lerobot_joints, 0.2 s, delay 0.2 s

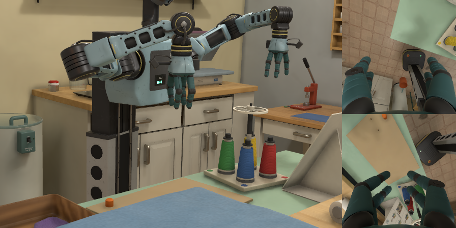R joints 114 82 -89 114 104 -110 -100, 383 -363 279, 1 1 -100, -70 71 0, 34, tips 19 -25 131, 19 25 131, -19 25 131, -19 -25 131. L joints 141 57 -122 98 117 -99 126, 448 298 316, 0 0 -100, 0 -100 0, 112, tips 19 66 131, 19 -66 131, -19 -66 131, -19 66 131. Torso joints 709. Base. Camera 1075 -1655 524, -48 86 -19, 87 49 3
{"right_j1.pos": 113.7, "right_j2.pos": 81.7, "right_j3.pos": -88.6, "right_j4.pos": 114.2, "right_j5.pos": 103.7, "right_j6.pos": -110.1, "right_j7.pos": -99.6, "right_grip.pos": 30, "right_thumb_x.pos": 18.5, "right_thumb_y.pos": -25.1, "right_thumb_z.pos": 130.8, "right_index_x.pos": 18.6, "right_index_y.pos": 24.8, "right_index_z.pos": 131.0, "right_middle_x.pos": -18.6, "right_middle_y.pos": 25.1, "right_middle_z.pos": 130.7, "right_ring_x.pos": -18.6, "right_ring_y.pos": -24.7, "right_ring_z.pos": 131.2, "left_j1.pos": 140.7, "left_j2.pos": 57.0, "left_j3.pos": -122.0, "left_j4.pos": 98.2, "left_j5.pos": 117.0, "left_j6.pos": -98.7, "left_j7.pos": 125.7, "left_grip.pos": 100, "left_thumb_x.pos": 18.6, "left_thumb_y.pos": 66.1, "left_thumb_z.pos": 131.0, "left_index_x.pos": 18.6, "left_index_y.pos": -66.1, "left_index_z.pos": 131.0, "left_middle_x.pos": -18.6, "left_middle_y.pos": -66.1, "left_middle_z.pos": 131.0, "left_ring_x.pos": -18.6, "left_ring_y.pos": 66.1, "left_ring_z.pos": 131.0, "t1.pos": 708.6, "forward.pos": 0.0, "left.pos": 0.0, "turn_left.pos": 0.0}

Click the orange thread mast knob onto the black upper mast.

{"right_j1.pos": 112.5, "right_j2.pos": 96.7, "right_j3.pos": -85.1, "right_j4.pos": 111.3, "right_j5.pos": 98.0, "right_j6.pos": -116.2, "right_j7.pos": -120.0, "right_grip.pos": 30, "right_thumb_x.pos": 18.5, "right_thumb_y.pos": -24.9, "right_thumb_z.pos": 130.8, "right_index_x.pos": 18.6, "right_index_y.pos": 24.6, "right_index_z.pos": 131.0, "right_middle_x.pos": -18.6, "right_middle_y.pos": 24.4, "right_middle_z.pos": 130.4, "right_ring_x.pos": -18.6, "right_ring_y.pos": -24.2, "right_ring_z.pos": 130.6, "left_j1.pos": 140.6, "left_j2.pos": 56.9, "left_j3.pos": -122.0, "left_j4.pos": 98.1, "left_j5.pos": 117.0, "left_j6.pos": -98.6, "left_j7.pos": 125.7, "left_grip.pos": 100, "left_thumb_x.pos": 18.6, "left_thumb_y.pos": 66.1, "left_thumb_z.pos": 131.0, "left_index_x.pos": 18.6, "left_index_y.pos": -66.1, "left_index_z.pos": 131.0, "left_middle_x.pos": -18.6, "left_middle_y.pos": -66.1, "left_middle_z.pos": 131.0, "left_ring_x.pos": -18.6, "left_ring_y.pos": 66.1, "left_ring_z.pos": 131.0, "t1.pos": 708.6, "forward.pos": 0.1, "left.pos": 0.2, "turn_left.pos": 0.0}
